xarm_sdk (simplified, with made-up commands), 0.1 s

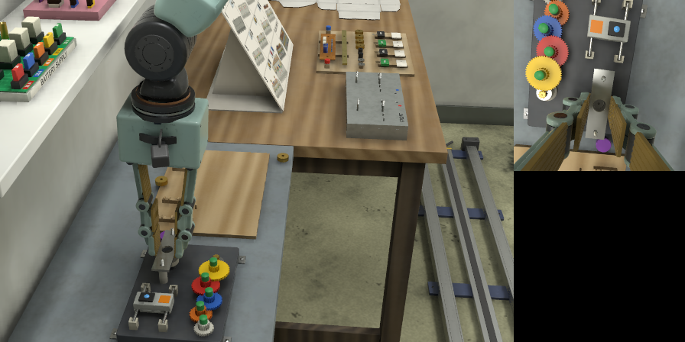R 781 -4 70, 5 0 -100, 100 0 5, 29. Base. Camera 542 870 759, 9 -84 -53, -99 -10 0
arm.set_servo_cartesian([781.0, -3.9, 70.3, 177.0, 0.0, 90.0])
arm.set_gripper_position(140)
base.move(0.0, 0.0, 0.0)

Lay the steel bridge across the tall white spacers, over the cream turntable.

arm.set_servo_cartesian([781.0, -3.8, 70.5, 177.0, 0.0, 90.0])
arm.set_gripper_position(204)
base.move(0.0, -0.1, 0.0)
